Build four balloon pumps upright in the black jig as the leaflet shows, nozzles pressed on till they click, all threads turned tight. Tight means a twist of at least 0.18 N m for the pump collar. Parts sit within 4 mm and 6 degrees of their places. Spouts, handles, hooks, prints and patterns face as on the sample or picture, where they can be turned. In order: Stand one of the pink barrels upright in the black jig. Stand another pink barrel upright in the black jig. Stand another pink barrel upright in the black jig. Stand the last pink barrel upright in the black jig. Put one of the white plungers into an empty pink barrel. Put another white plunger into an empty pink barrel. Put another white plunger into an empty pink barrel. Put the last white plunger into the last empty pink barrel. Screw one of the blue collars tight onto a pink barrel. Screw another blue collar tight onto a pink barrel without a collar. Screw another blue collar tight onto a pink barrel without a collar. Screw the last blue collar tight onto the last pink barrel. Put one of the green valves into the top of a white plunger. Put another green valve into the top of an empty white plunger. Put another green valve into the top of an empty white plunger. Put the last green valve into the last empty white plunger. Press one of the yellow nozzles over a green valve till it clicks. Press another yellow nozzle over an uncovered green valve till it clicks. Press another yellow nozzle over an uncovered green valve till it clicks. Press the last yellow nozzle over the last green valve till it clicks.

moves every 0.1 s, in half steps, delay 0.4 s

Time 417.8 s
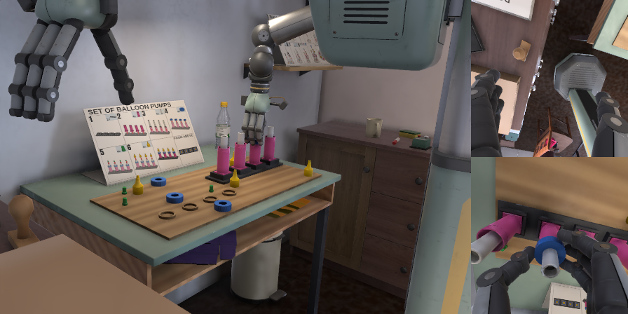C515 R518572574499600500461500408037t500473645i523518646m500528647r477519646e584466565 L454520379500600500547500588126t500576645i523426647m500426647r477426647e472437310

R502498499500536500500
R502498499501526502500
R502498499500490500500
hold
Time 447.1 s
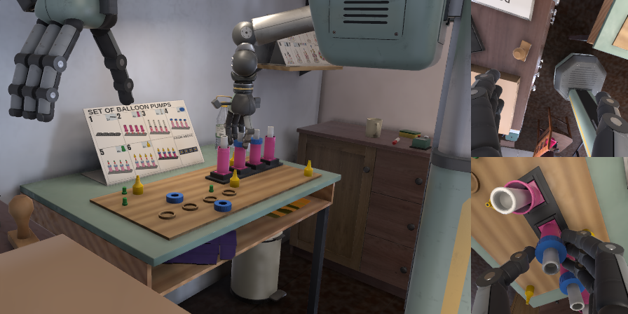C515 R506571558501600500455500589041t500472645i523525646m500530647r477524646e573474564 L454520379500600500547500588126t500576645i523426647m500426647r477426647e472437309

R502496499m500499500
Rm500498500
hold
hold
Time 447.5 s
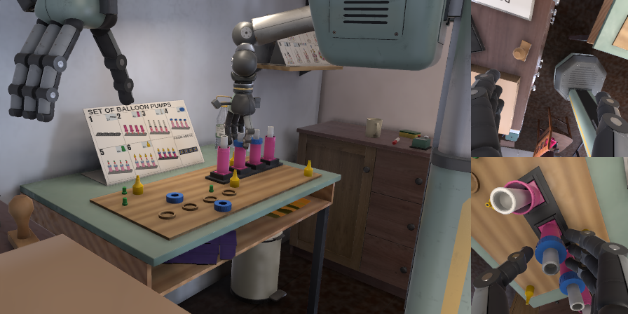C515 R506571558501600500455500589049t500467645i523531646m500534647r477531646e573474564 L454520379500600500547500588126t500576645i523426647m500426647r477426647e472437309

R501498502500474500500
R501498502500446500500
R502498499500422500500e494490501
R502498499498406501500
R502498499498400501500
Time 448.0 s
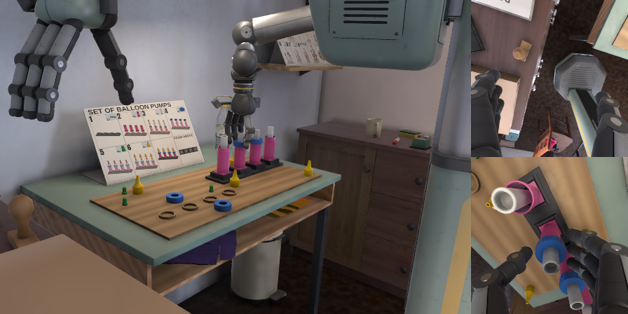C515 R506571558501600500455500589048t500467645i523532646m500533647r477532646e573474564 L454520379500600500547500588126t500576645i523426647m500426647r477426647e472437309

R502500499500398500500
R502500499500396500500
R502498499499396498500e494490501
R502498499499398498500
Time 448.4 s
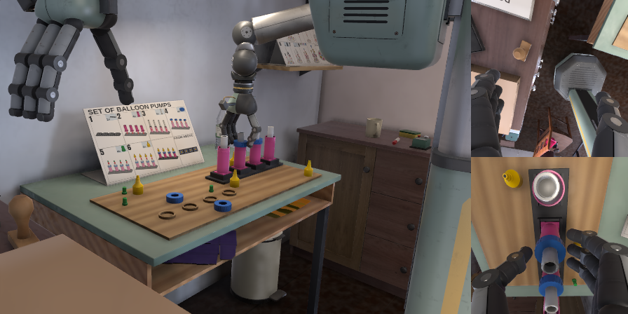C515 R506571559500600500414500552048t500467645i523532646m500532647r477532646e573472565 L454520379500600500547500588126t500576645i523426647m500426647r477426647e472437309

R500498500498396501500
R502498499498394501500e494488501
R502498499500394500500
R502498499500398500500
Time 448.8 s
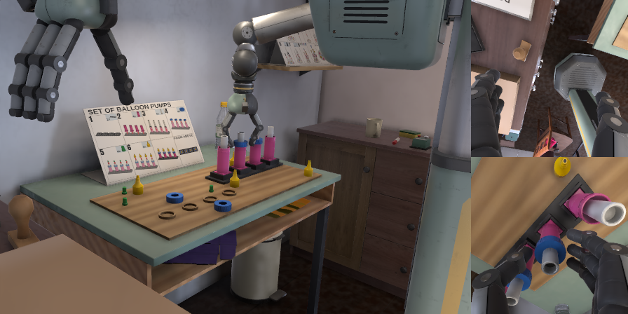C515 R506571559501600500405501468048t500467645i523532646m500532647r477532646e572471565 L454520379500600500547500588126t500576645i523426647m500426647r477426647e472437309

R502500499499398498500
R500498500499398498500
R502498499498398501500e494486501
R502498499498396501500
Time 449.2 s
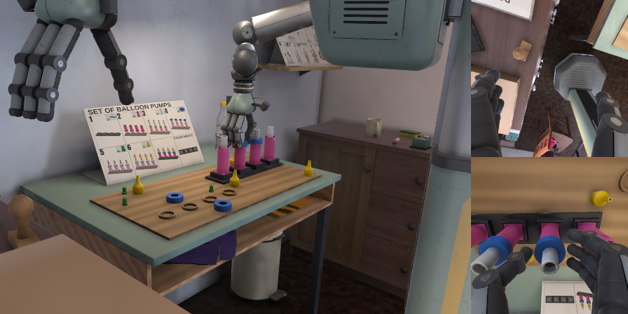C515 R506571559500600500449500414048t500467645i523532646m500532647r477532646e572469565 L454520379500600500547500588126t500576645i523426647m500426647r477426647e472437309

R502498499500396500500
R500498500500396500500
R502498499499398498500
R502498499499396498500e488486499
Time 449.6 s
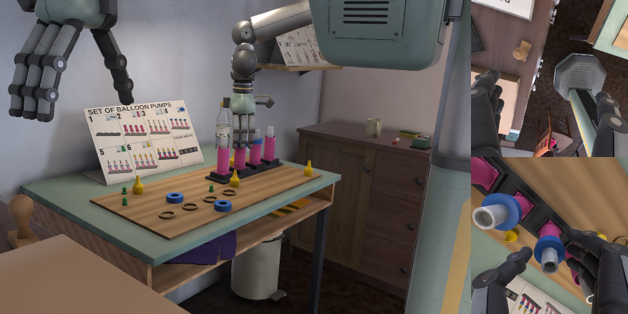C515 R506571559501600500533500406048t500467645i523532646m500532647r477532646e571466565 L454520379500600500547500588126t500576645i523426647m500426647r477426647e472437309

R503498501498398501500
R502498499498398501500
R502500499500396500500
R502500499500396500500e488484499
